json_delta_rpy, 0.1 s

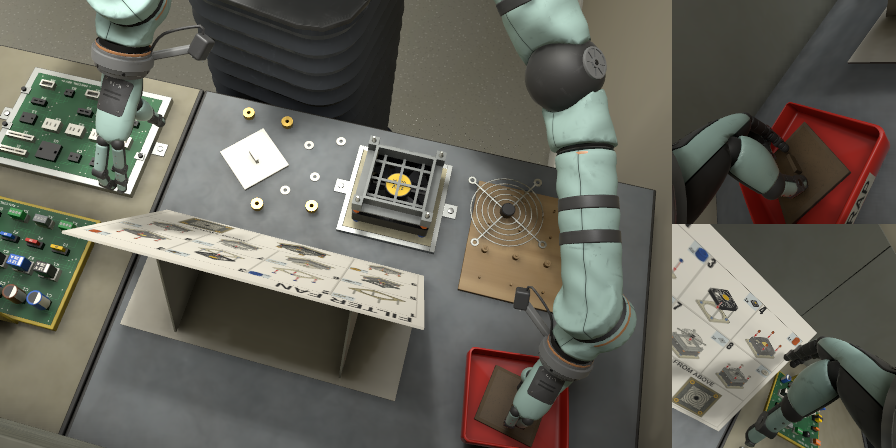R 462 15 244, 0 0 -100, 100 0 0, 81, tips 13 -10 103, 18 89 104, 3 90 105. L 510 576 25, 0 0 -100, -100 5 0, 22, tips 13 -15 104, 13 -63 105, 5 -36 62. Base. Camera 719 399 933, -36 -16 -92, -41 91 0

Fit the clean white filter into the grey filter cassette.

{"left": {"position": {"x": 0.0, "y": -0.1, "z": 0.7}}}
